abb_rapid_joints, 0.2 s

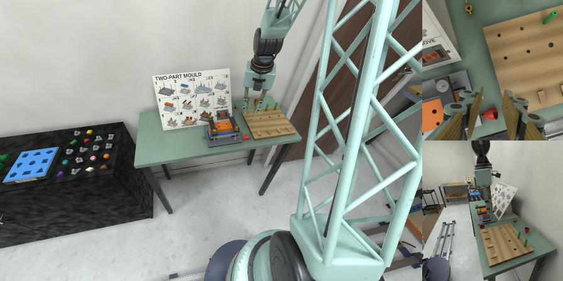R joints 12 29 119 -2 26 14, 689 -142 158, 9 -3 -100, -41 -91 -1, 34. Torso joints 161. Camera 56 195 726, 63 -13 -76, -20 -98 0
MoveAbsJ [11.7,29.4,119.2,-1.9,25.7,14.0], vmax, fine, tool0;
g_MoveTo 34.0;
Set_torso [160.7];

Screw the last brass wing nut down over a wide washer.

MoveAbsJ [13.9,31.0,116.3,-1.0,23.5,2.4], vmax, fine, tool0;
